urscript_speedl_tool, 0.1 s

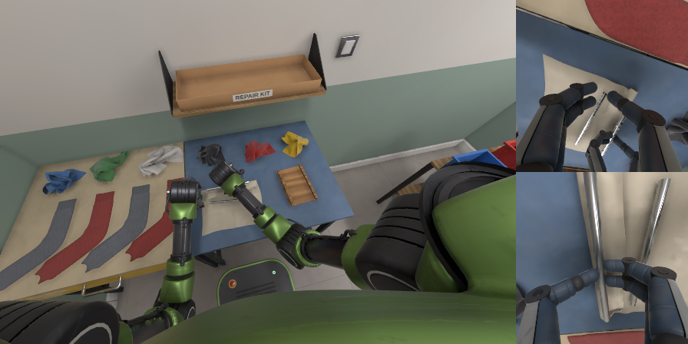R -141 795 409, 0 100 -1, 22 -1 -98, 5, tips 0 -12 129, 12 10 131, -12 10 130. L -255 741 311, 0 100 0, -43 0 90, 14, tips 0 16 145, 12 -15 146, -12 -15 147. Base. Camera 1604, 0 85 53, 100 0 0

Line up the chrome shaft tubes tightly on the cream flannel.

speedl(in_tool([-0.001, 0.001, 0.018, 0.00, 0.00, 0.00]), a=5) # right
rq_move(255) # right
set_thumb([0.000, 0.000, 0.000]) # right
set_index([0.000, 0.000, 0.000]) # right
set_middle([0.000, 0.000, 0.000]) # right
speedl(in_tool([0.000, 0.000, 0.000, 0.00, 0.00, 0.00]), a=5) # left
rq_move(226) # left
set_thumb([0.000, 0.000, 0.000]) # left
set_index([0.000, 0.000, 0.000]) # left
set_middle([0.000, 0.000, 0.000]) # left
set_base([0.000, 0.000, 0.00])
